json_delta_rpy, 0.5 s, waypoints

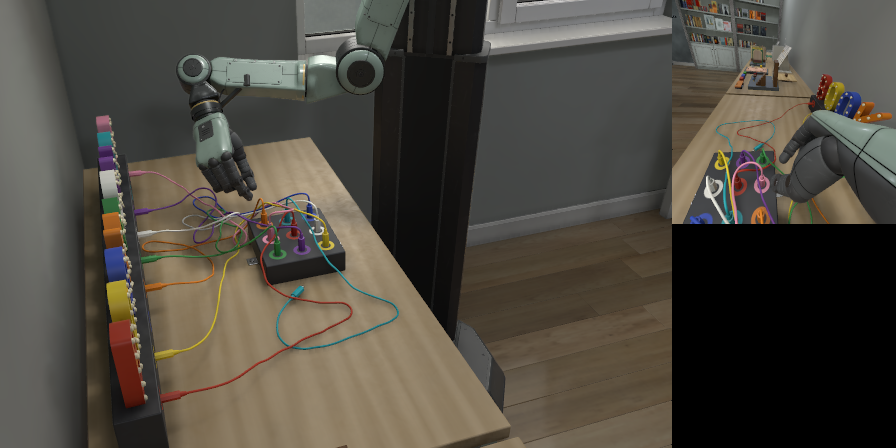R 316 -305 166, -6 46 -88, 99 16 2, 10, tips 19 36 149, 21 77 150, 8 52 89, -14 49 80. Base. Camera 1432 187 840, -82 -22 -53, -26 97 -1

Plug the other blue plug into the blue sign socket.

{"arm": {"position": {"x": -97.9, "y": 39.1, "z": 13.1}, "rotation": {"roll": -24.8, "pitch": -3.4, "yaw": 5.1}, "thumb": {"thumb_x": -0.3, "thumb_y": -0.4, "thumb_z": -0.6}, "index": {"index_x": -0.2, "index_y": -0.2, "index_z": 0.0}, "middle": {"middle_x": -0.1, "middle_y": 0.0, "middle_z": 0.1}, "ring": {"ring_x": 0.7, "ring_y": -0.4, "ring_z": -0.8}}}
